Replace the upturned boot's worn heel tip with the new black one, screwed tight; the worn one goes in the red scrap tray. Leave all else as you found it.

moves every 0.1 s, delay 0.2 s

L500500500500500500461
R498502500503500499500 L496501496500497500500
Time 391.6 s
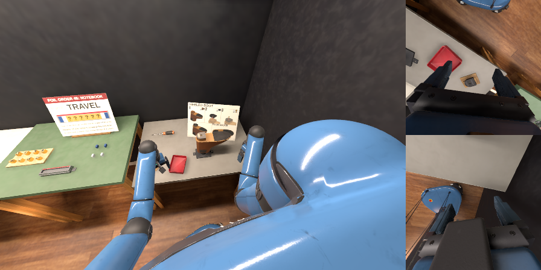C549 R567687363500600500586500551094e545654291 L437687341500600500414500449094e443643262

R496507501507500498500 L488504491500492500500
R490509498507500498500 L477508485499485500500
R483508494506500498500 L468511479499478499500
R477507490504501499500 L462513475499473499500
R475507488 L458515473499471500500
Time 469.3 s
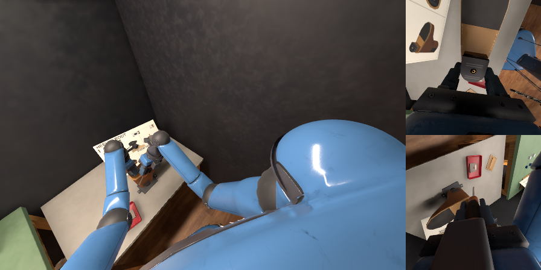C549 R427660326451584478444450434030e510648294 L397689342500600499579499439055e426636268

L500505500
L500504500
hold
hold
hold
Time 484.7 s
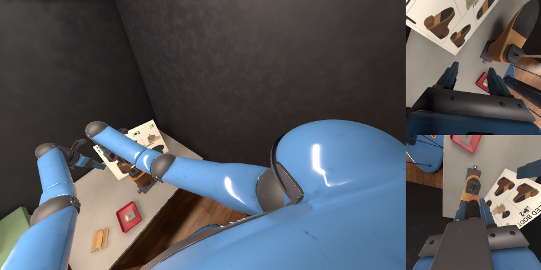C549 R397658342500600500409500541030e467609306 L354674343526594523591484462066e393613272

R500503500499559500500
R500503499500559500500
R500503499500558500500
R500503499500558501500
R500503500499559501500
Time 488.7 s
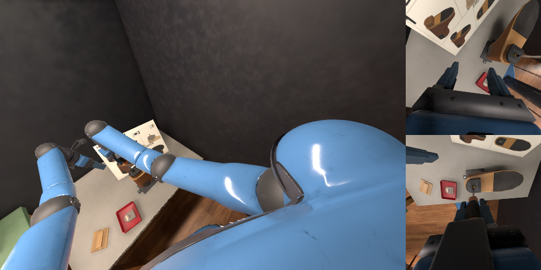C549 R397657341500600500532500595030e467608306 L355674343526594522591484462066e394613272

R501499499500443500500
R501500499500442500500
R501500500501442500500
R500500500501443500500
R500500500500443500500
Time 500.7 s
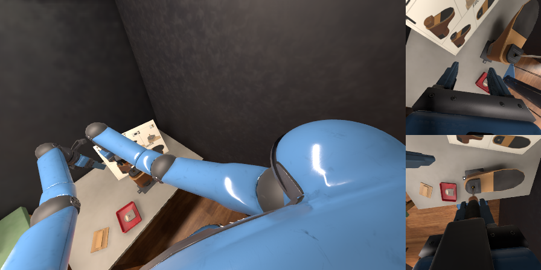C549 R396659341500600501568499573030e467609306 L354674343526594522591484462066e393613272

R500503500499540500500
R500503500500541500500
R500503500500540500500
R500500500500492500500
hold
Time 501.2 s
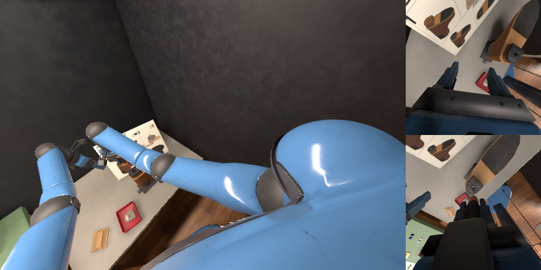C549 R396659342500600501599500512031e467608306 L354674343526594522591484462066e393613272

hold
hold
hold
R501492500500499500500
R501485500500497500500
R500486500
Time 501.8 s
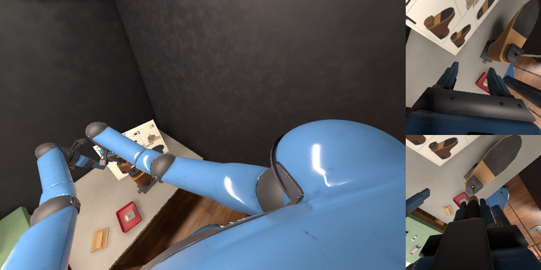C549 R397658341501600500595499532031e467608306 L355674343526594522591484462066e394613272

R500495499
hold
hold
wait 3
R500499500
hold
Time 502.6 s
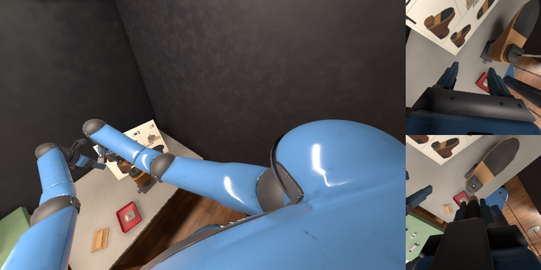C549 R397655341500600500594499534031e467608306 L355675343526594522591484462066e394613272

R500499500
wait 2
R499488499499498501500 L502499498502502499482
R495479497497497504500 L504499494505504498500
R485487491491491512500 L509497484510508498500
R476504484486485520500 L514495474516513497500
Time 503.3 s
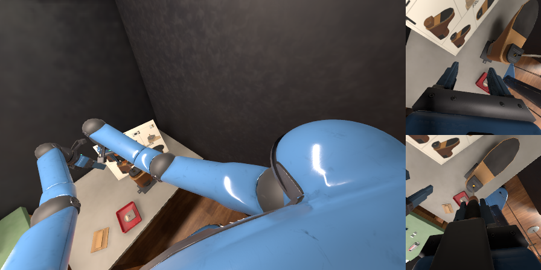C549 R396651341499600499593501536031e467607306 L355674342528593524590483460064e394615270

R472524482486482526500 L519494467521516497500
R472539483487481530500 L521493465524516498500
R477543484491484529500 L521493469523514500500
R483537487495488525500 L520492475520512501500
R489528488497492518500 L517493484516509500500
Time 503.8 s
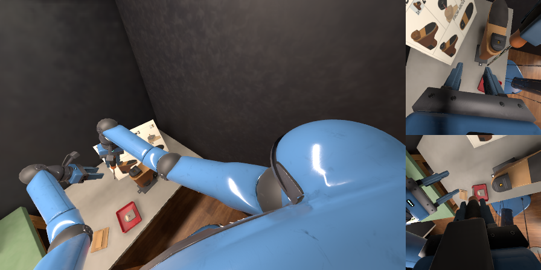C549 R382661334462588471569547555031e474615309 L364671327539580546577500436048e404638249

R492518491499495512500 L512495491511506500500
R495509494500498506500 L506497496506503500500
R498503497500499502500 L502499499
hold
hold
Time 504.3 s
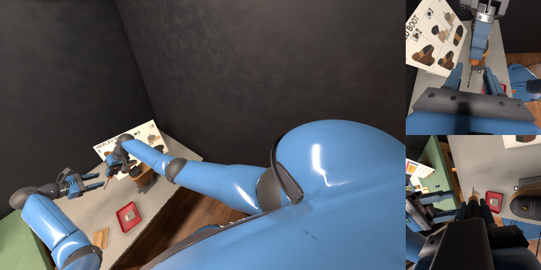C549 R377672328445576464548564560031e477620308 L370669321544569558569516429048e408643242

hold
R501500500
hold
hold
L504506505
L508512510
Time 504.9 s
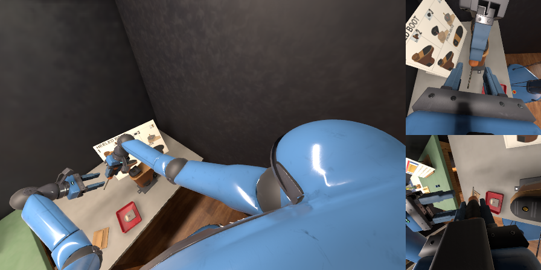C549 R377672328446575463548564560031e477619308 L370669321544569558569516429048e408643242

L510515513
L510515513
L509512511
L506508507
L503504503
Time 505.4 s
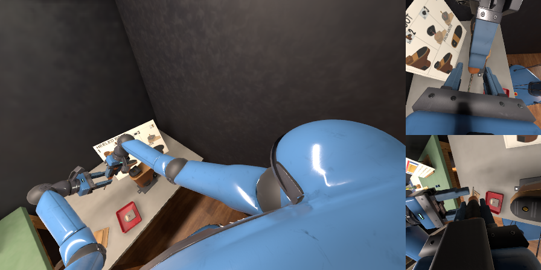C549 R377673328446576463548564560031e477619308 L375676327544569557568515429048e411644243

hold
hold
L500499500500500500460
L501499500500500500460
L501500500500500500460
L500500500500500500460
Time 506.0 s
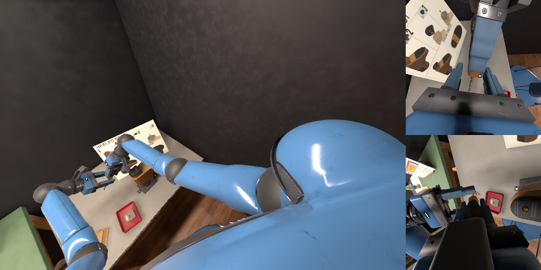C549 R377673328446576463548564560031e477619308 L375677328544569558569515429048e411644244

L500499500500500500471
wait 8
L499499500
hold
hold
L500499500
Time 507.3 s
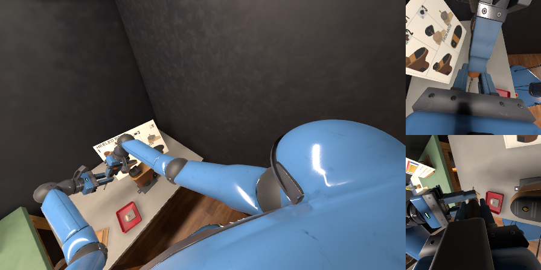C549 R377672328445575464548564560031e477619308 L375677328544569557568515429027e411644244

R501500499500500500517
hold
hold
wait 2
R500499500
hold
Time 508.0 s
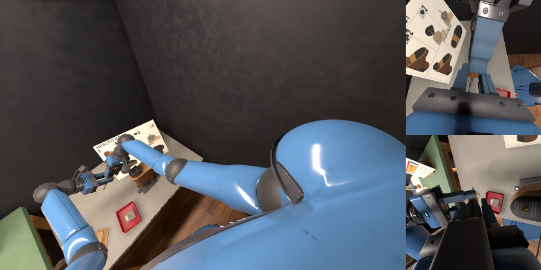C549 R377673328445575463548564560048e477620308 L375677328544569558569515429027e411644244

hold
hold
R506491504 L497504497
R513482509 L494508495
R519475512 L491512493
R521472513 L488518489499500501500
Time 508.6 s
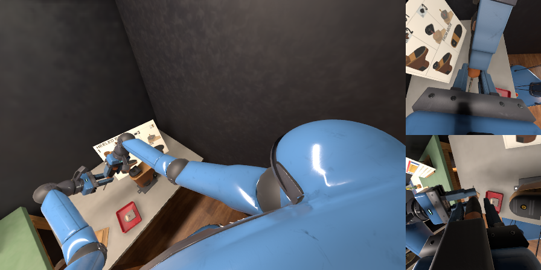C549 R380669330445575464548564560048e479622308 L374679327544569558569515429027e410644244

R517478511 L484527478494498503500
R509487506 L482534466488496505500
R503495502 L482537459484495507500
L482536456483494508500
L483535455482494508500
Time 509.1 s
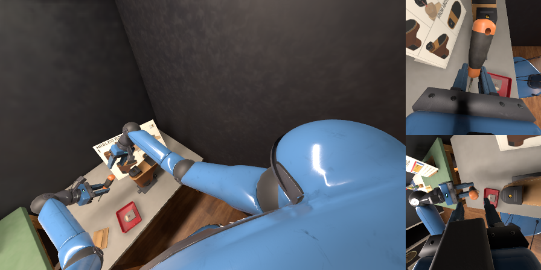C549 R387659335445575464548564560048e483625310 L365695313537580548571509430027e409644240

R500500499 L484534456483494508500
L485531461485494508500
L488526468488495507500
L491519476491497505500
R501499500 L493513483494498504500
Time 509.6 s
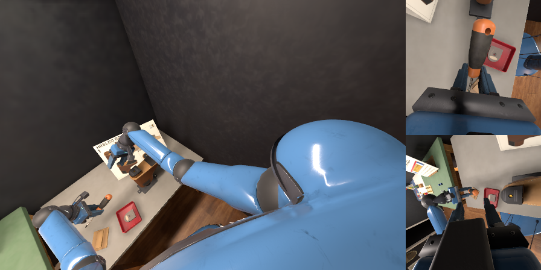C549 R387659335445575464548564560048e483625310 L356713292521594526578500437027e412647235

L496507491496499502500
hold
hold
hold
B501501500
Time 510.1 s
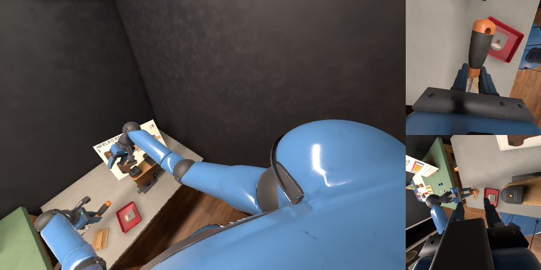C549 R387659335445575464548564560048e483625310 L355717287517596520579499439027e413647235

B504503499
B508505497
B513508495
B517511494
B520514493
B524516492
